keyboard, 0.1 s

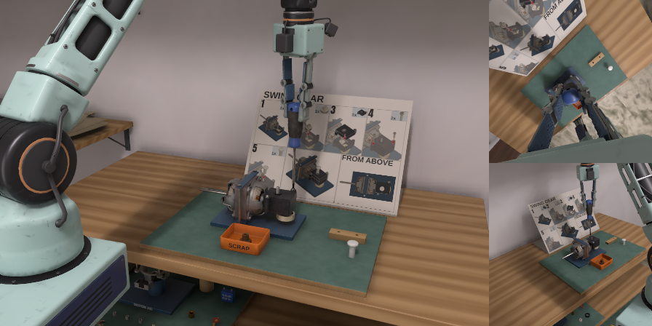R 115 246 1034, 2 100 1, 66 0 -75, 31. Base. Camera 533, 0 34 94, 100 0 0

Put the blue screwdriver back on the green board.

> r2 x31
